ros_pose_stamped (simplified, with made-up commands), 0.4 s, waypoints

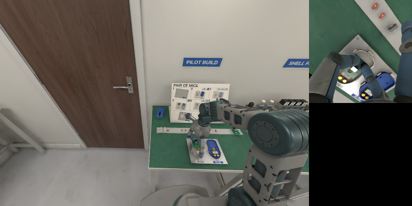R 399 -166 65, 5 0 -100, -15 -99 0, 10, tips 0 -15 157, 108 0 151, 0 14 158, -107 0 150. Base. Camera 24 150 707, 76 -11 -64, -15 -99 0
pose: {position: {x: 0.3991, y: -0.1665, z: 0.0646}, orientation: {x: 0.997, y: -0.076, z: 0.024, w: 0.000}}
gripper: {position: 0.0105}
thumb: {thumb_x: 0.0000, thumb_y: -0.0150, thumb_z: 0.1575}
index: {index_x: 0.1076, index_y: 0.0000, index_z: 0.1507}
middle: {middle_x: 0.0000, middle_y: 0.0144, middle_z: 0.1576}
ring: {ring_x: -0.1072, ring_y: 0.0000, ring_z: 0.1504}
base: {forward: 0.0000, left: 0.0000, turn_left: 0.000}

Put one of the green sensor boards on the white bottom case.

pose: {position: {x: 0.3917, y: -0.1775, z: 0.0524}, orientation: {x: 0.997, y: -0.077, z: 0.022, w: 0.002}}
gripper: {position: 0.0000}
thumb: {thumb_x: 0.0000, thumb_y: -0.0113, thumb_z: 0.1553}
index: {index_x: 0.1075, index_y: 0.0000, index_z: 0.1508}
middle: {middle_x: 0.0000, middle_y: 0.0067, middle_z: 0.1548}
ring: {ring_x: -0.1072, ring_y: 0.0000, ring_z: 0.1503}
base: {forward: 0.0001, left: 0.0000, turn_left: 0.000}
